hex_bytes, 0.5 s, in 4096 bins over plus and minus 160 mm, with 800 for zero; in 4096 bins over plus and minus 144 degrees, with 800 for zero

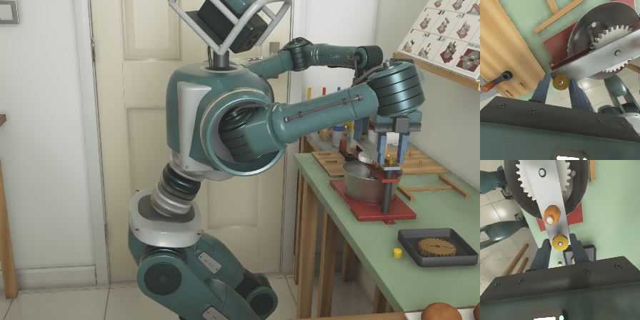R 367 425 1244, 0 100 1, 99 0 12, 37. L 340 424 1454, 0 100 0, -55 0 -84, 37. Base. Camera 579, 0 33 94, 100 -1 0

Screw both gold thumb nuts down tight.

8027FE7F78047FF643AA17FD7FE7F47FF7FF643AA0800800800
